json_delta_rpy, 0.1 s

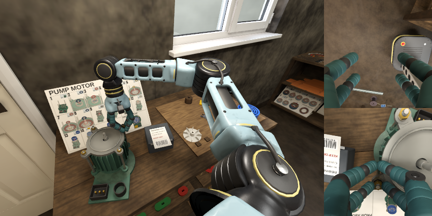R 473 -263 188, -15 7 -99, 40 92 0, 0, tips 18 -7 131, 19 6 131, -19 13 131, -19 -13 131. L 303 400 241, 0 0 -100, 0 -100 0, 56, tips 19 36 131, 19 -36 131, -19 -37 131, -19 36 131. Base. Head -49 37. Camera 109 -66 574, 52 -60 -61, -76 -65 0

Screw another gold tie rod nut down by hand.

{"right": {"position": {"x": 2.5, "y": 1.9, "z": 0.0}, "rotation": {"roll": -0.4, "pitch": -0.1, "yaw": -12.1}, "grip": 0.01}}
